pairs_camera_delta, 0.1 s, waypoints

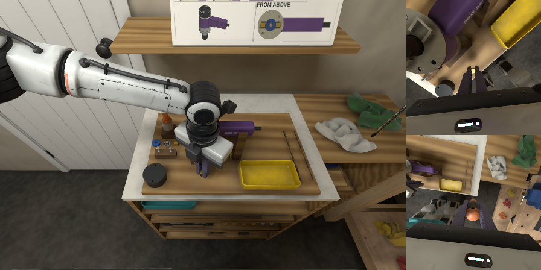R 374 -98 293, 0 61 79, 100 0 0, 33. L 1 104 529, 0 62 79, 81 46 -36, 10. Base. Head 0 52. Camera 561, 0 -62 -79

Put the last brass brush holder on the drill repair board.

R: position x=+0 y=+0 z=-1 grip=-32 | L: position x=+0 y=+27 z=+35 rotation rx=+0.3 ry=+0.2 rz=+0.6 grip=-3 | base forward=+0 left=+0 turn_left=+0.0 | head pan=+0.0 tilt=-0.1
